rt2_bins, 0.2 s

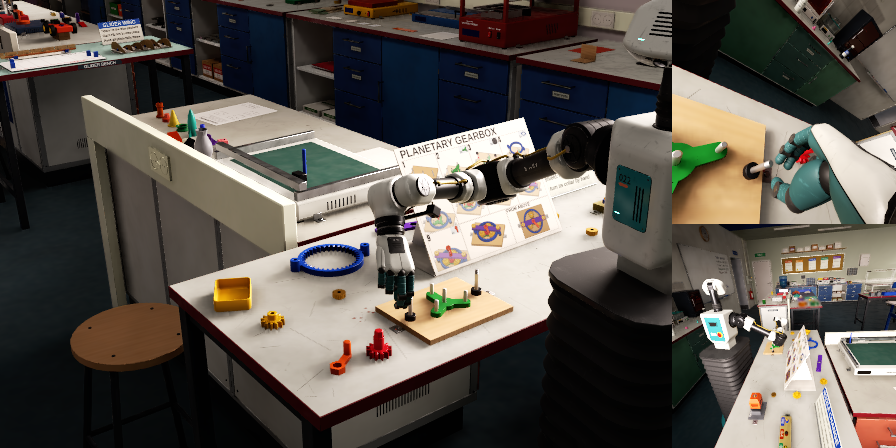R 382 -321 67, 8 -2 -100, 24 97 0, 17, tips 16 33 123, 23 65 124, 6 66 124, -10 40 64, -21 39 58. Base. Camera 1120 1045 885, -37 -85 -38, -91 41 -3

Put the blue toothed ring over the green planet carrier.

0 142 123 135 126 117 103 176 127 125 129 129 130 129 128 129 128 128 128 128 128 128 128 128 128 128
